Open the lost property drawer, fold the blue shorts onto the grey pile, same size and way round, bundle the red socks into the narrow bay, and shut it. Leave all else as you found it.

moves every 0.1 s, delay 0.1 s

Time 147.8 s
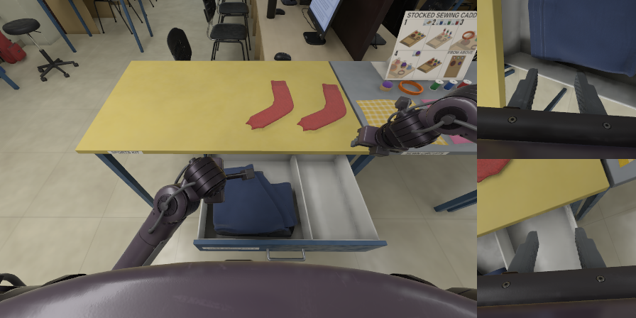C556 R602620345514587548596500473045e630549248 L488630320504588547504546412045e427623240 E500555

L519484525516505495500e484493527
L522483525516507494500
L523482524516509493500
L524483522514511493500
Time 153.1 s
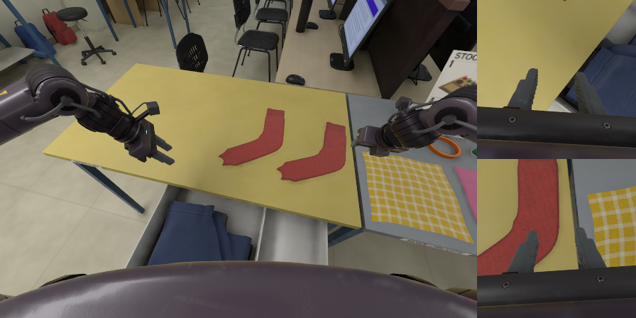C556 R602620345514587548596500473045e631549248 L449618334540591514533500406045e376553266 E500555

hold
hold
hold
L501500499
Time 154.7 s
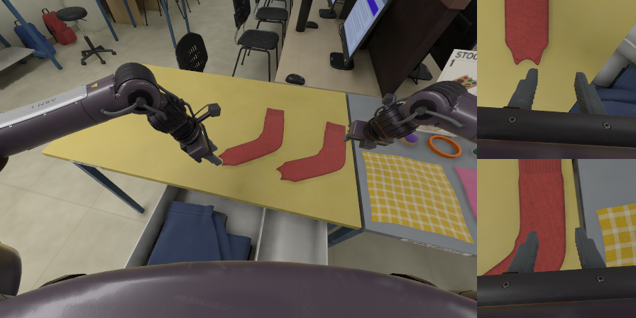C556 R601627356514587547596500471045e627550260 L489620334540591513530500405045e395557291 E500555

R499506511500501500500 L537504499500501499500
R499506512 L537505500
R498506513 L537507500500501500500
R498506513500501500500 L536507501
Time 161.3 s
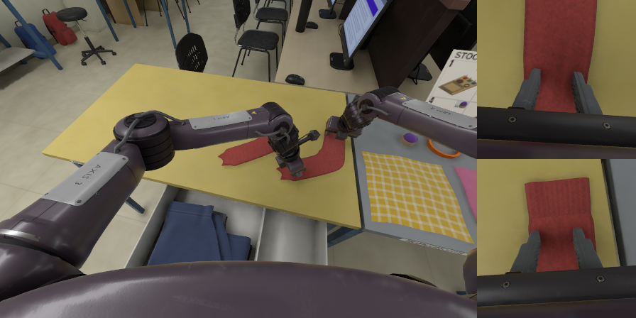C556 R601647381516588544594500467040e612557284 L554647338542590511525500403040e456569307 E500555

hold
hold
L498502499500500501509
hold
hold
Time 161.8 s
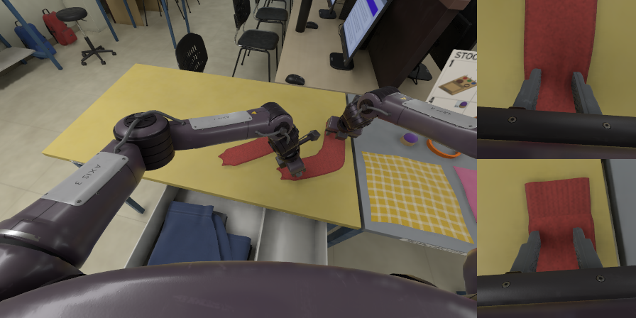C556 R601647381516588544594500467040e612557284 L554647338541590511525500403039e456569307 E500555

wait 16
R499502499500500500493 L499502499500500500494
hold
hold
R499502498500500500504
R500502498
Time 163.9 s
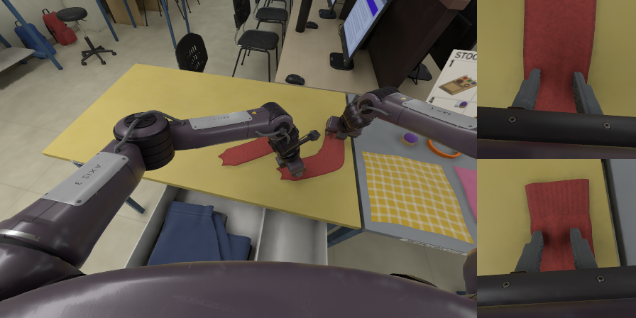C556 R601647381516588545594500467033e612557284 L554647338541590511525500403033e456569307 E500555

hold
hold
R499502498499500500493 L499502498500500500493
hold
L498502499
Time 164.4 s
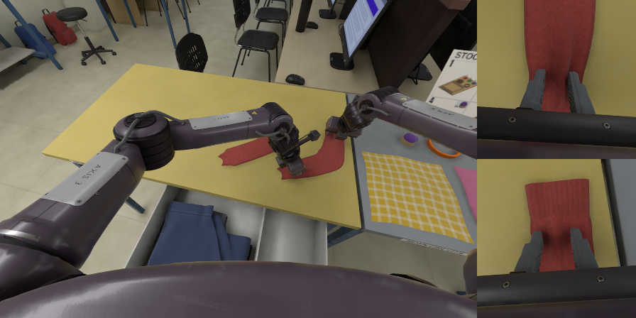C556 R601647381516588544594500467034e612557284 L554647338542590511525500403026e456569307 E500555

hold
hold
R500502498500500500497
hold
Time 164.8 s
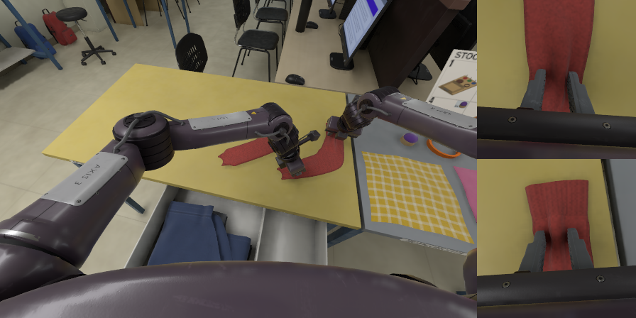C556 R601647381516588544594500467024e612557284 L554647338542590511525500403026e456569307 E500555

hold
R499502499499500500496 L499502499499500501493
hold
L499502499500500500500
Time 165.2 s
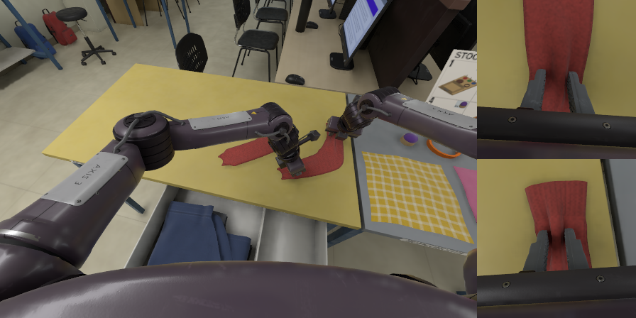C556 R601647381516588544594500466020e612557284 L554647338541591510525500403026e457569307 E500555

L498502499500500500504
hold
hold
hold
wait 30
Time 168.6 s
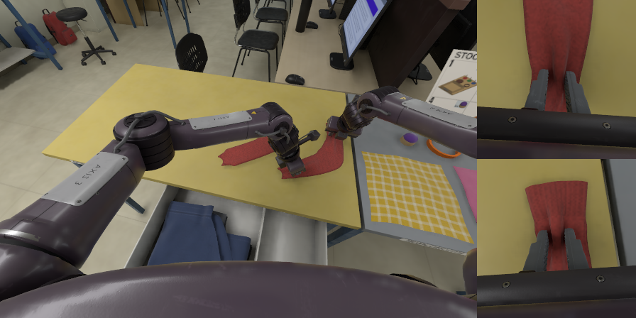C556 R601647381516588544594500466020e612557284 L554647338542590511525500403020e456569307 E500555

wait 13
R499502498500500500493 L498502499500500500493
hold
hold
R499502499500500500504 L498502499500500501504
hold
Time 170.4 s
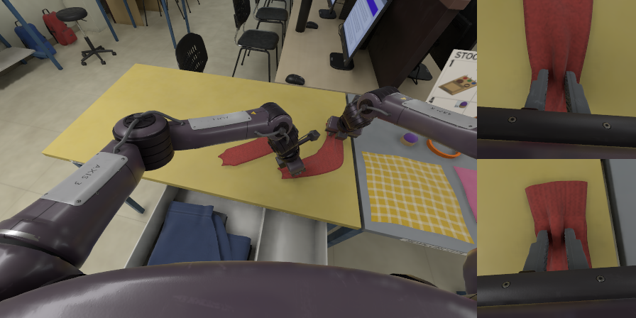C556 R601647381516588544594500466013e612557284 L554647338542590511525500403013e456569307 E500555

hold
R499502498499499500495 L499502498500500500495
hold
hold
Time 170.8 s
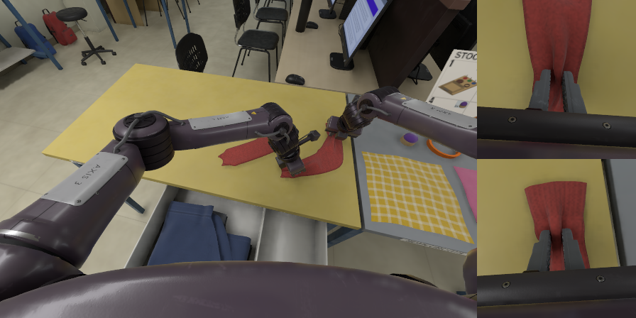C556 R601647381516588544594499467014e612557284 L554647338542590511525500403014e456569307 E500555

hold
L499502499499500501497
hold
L499502499500500500505
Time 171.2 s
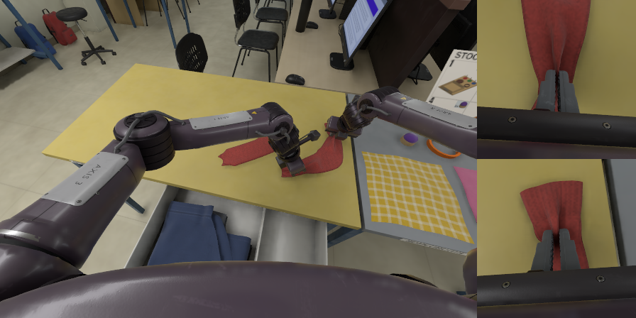C556 R601647381516588544594499467008e612557284 L554647338541591510525500403003e457569307 E500555

hold
R500502498500501500495 L498502499500500500495
hold
hold
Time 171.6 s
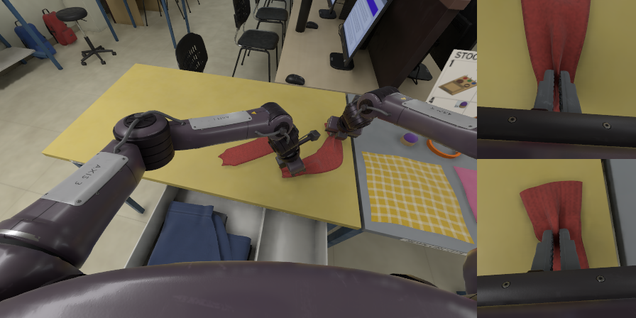C556 R601647381516588544594500466003e612557284 L554647338542590511525500403003e456569307 E500555

hold
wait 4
R500497498 L500498498
R501492498 L500493498
R501488498 L501488498
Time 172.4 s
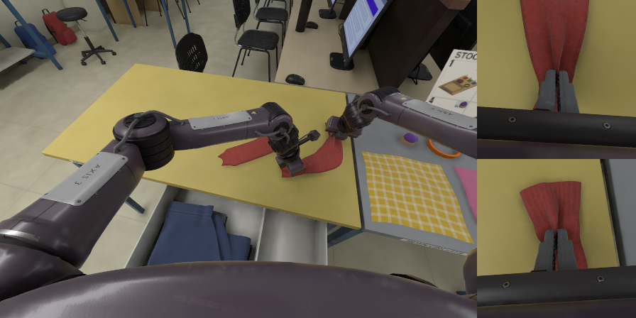C556 R601646380516588544594500466003e613556283 L554646338541590511525500403003e456568306 E500555

R501485497500499500500 L500486498
R500484498 L500485498500499500500
R499485499 L499484498
R497485500 L497485499
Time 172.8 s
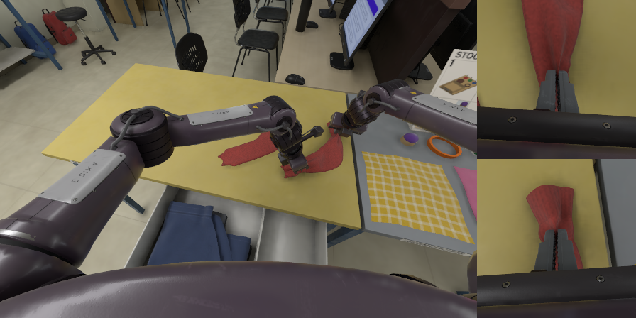C556 R601640380516588544595500467003e614554282 L555640337541591511526500403003e456566307 E500555

R495484501e498492504 L495485501
R492484502 L493485501
R488484503 L489484502
R484485505500499500500 L485485503500499500500
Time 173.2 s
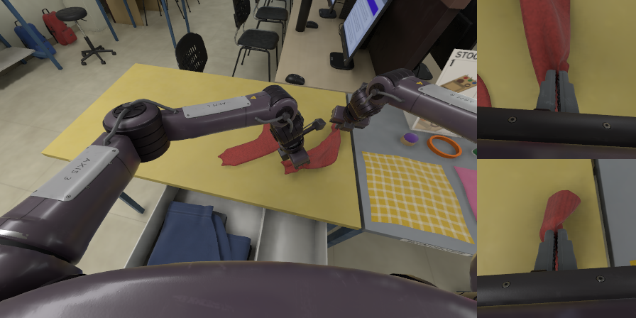C556 R599634381515588544594500467003e613551283 L552634338541591511526500403003e452563308 E500555

R480485507 L482485505
R476486508500498500500 L478486506500498500500
R473487509 L475487507
R470488510500498500500 L473489508500498500500e480493501
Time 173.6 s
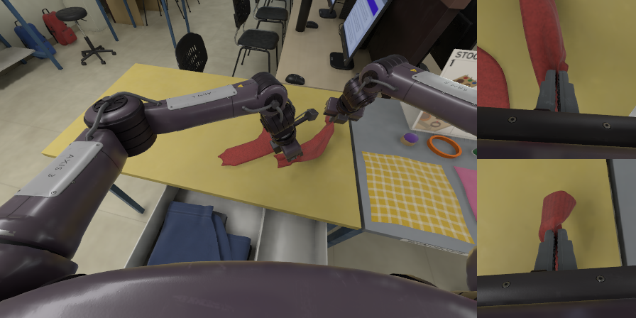C556 R590628385514589544595500470003e609550288 L544628341541590512528500404003e444561309 E500555

R468490511 L471491508
R467492511500498500500 L471493507500498500500
R467495510500498499500 L470495507500498500500
R467497510501498500500e476498518 L471498507500498500500
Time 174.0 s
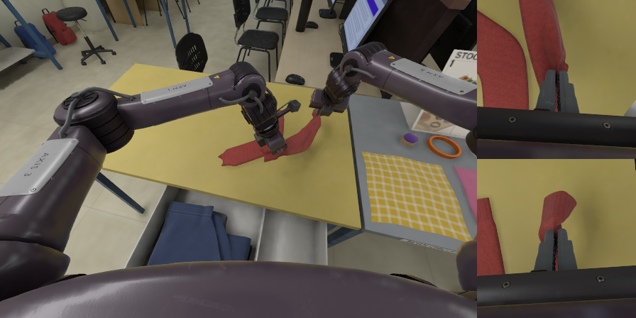C556 R576624390513589544596500472003e600549295 L532624345541590513530500405003e434559308 E500555

R468499510501498500500 L472500506500498500500
R470500509500497500500 L473501505500498500500
R470503508 L473503505500498500500
R471504507500498500500 L474505505500497500500
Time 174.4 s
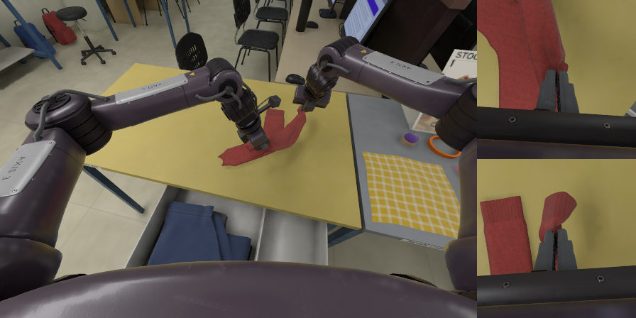C556 R563624395511589545597500475003e591549301 L520624348540590514533500406003e424560306 E500555

R473505506501498500500 L476505504
R475505506501498500500 L478505504500498500500e486500495
R476505505500498500500 L480505503500498500500e487500495
R478505505500498500500 L481505502500498500500e488501495
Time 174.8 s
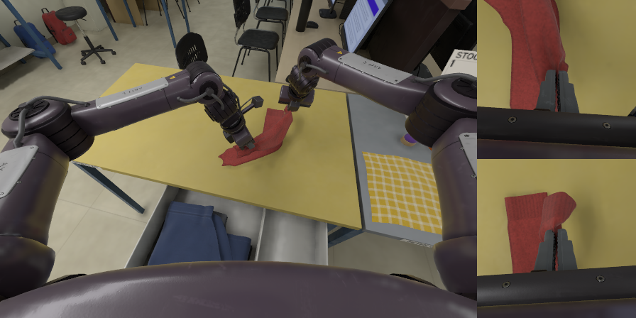C556 R551627398510588546598500478003e582551305 L510627350540590515536500407003e417561303 E500555

R482505504500498500500 L483506502
R489502502 L490503501500499500500
L497500499
hold
